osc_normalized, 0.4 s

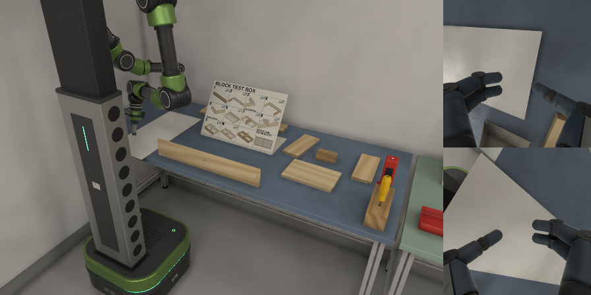R 163 71 80, 20 40 -90, 73 56 41, 44, tips 0 -31 129, 12 30 131, -12 30 131. L 550 81 55, -34 0 -94, 94 -2 -34, 44, tips 0 31 129, 12 -30 131, -12 -30 131. Base. Camera -997 -1123 905, 75 44 -50, 50 -86 -1

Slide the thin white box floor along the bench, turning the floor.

[-0.280, 0.055, -0.080, -0.160, 0.003, -0.575, 0.30, 0.000, 0.000, 0.000, 0.000, 0.000, 0.000, 0.000, 0.000, 0.000, 0.000, 0.000, 0.000, 0.000, 0.000, 0.000, 0.30, 0.000, 0.000, 0.000, 0.000, 0.000, 0.000, 0.000, 0.000, 0.000, 0.000, 0.000, 0.000]
